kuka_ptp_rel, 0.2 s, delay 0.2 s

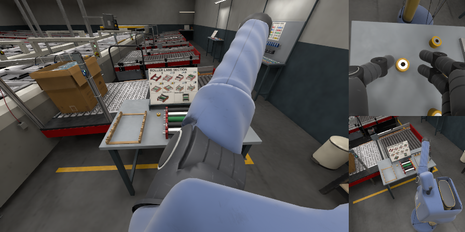R joints 28 117 -123 73 -30 81 35, -182 -912 62, 7 67 -74, 97 13 21, 43, tips 0 -34 177, 15 32 178, -15 32 178. Torso joints 673. Base. Head -74 37. Camera 73 -94 653, 22 -77 -60, -96 -28 0

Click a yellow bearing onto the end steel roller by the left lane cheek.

PTP_REL {A1 2.05, A2 -0.58, A3 -1.38, A4 0.08, A5 -0.01, A6 -1.21, A7 0.29}
GRIP(41.5)
SET_thumb({thumb_x 0.0, thumb_y 1.3, thumb_z 0.1})
SET_index({index_x 0.0, index_y -1.1, index_z 0.1})
